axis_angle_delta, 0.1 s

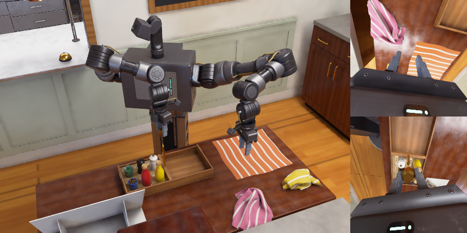R 361 76 270, -1 0 -100, 64 76 0, 32. L 401 450 242, 0 0 -100, -87 -49 0, 40. Base. Camera 1634 423 1272, -80 -18 -57, -19 98 -4

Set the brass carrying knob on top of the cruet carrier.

right position: 0.0 -0.1 -0.6; rotation: -0.42 -0.55 -0.72 0.4; gripper: 0.0
left position: 0.0 0.0 0.0
base: 0.0 0.0 0.0
